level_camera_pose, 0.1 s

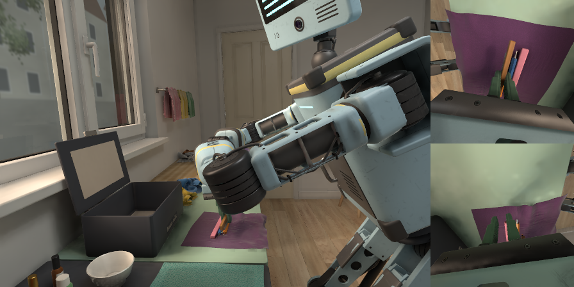R 4 344 906, -1 99 -14, 99 -1 -12, 18. L 17 348 775, 12 99 -1, -96 12 26, 9. Base. Camera 389, -1 14 99, 100 5 0
R501586476499599486599499488018 L504587444512599499404512526009 B500500500

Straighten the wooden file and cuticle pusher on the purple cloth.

R494586479499600492599500486018 L503587447516599498405516525006
